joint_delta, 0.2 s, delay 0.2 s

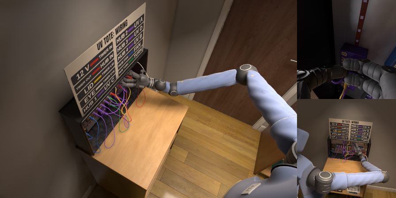R joints 73 47 -104 89 41 12 -109, 978 -119 292, 61 74 28, 31 10 -94, 0, tips 0 -11 159, 15 3 158, -15 7 159. Torso joints 773. Base. Camera 311 341 1132, 41 -45 -79, -68 -73 7

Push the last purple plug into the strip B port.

R503493499491499496503500t500511494i500497498m500493497 B500500500
